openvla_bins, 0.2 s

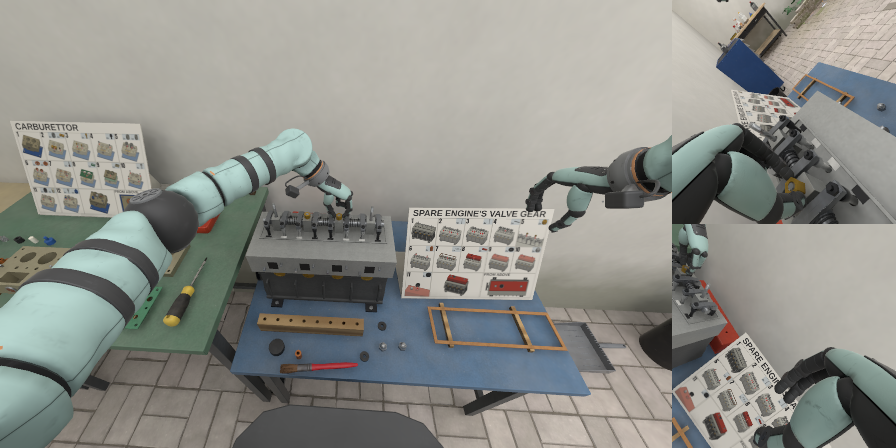R 353 -14 431, 0 70 72, -15 -71 69, 36, tips 12 15 104, 18 64 106, 3 63 105. L 8 -24 664, 1 69 72, -100 -3 3, 6, tips 11 -26 104, 13 -53 105, 5 -38 53. Base. Head 3 43. Camera 1469, 0 -70 -72

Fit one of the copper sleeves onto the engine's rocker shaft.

128 128 128 128 128 128 113 128 128 128 128 128 128 128 128 128 128 128 128 128 118 119 22 128 129 128 128 128 128 128 128 128 128 128 128 128 128
